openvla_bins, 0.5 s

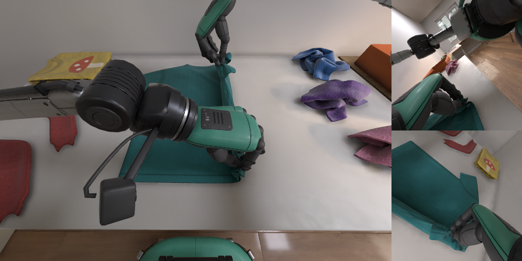R 64 -200 397, 36 56 74, -93 16 33, 0, tips 15 38 124, 21 50 126, 5 50 125, -12 47 122, -27 49 110. L 85 59 255, 38 56 74, -92 22 31, 0, tips 14 -39 124, 22 -49 125, 6 -50 126, -12 -47 122, -27 -49 109. Base. Head 0 32. Camera 1085, 0 -59 -81

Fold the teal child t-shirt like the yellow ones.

100 139 141 121 141 101 0 128 128 128 128 128 128 128 128 128 128 128 128 128 128 128 118 129 130 127 154 108 0 128 128 128 128 128 128 128 128 128 128 128 128 128 128 128 128 128 128 128 128
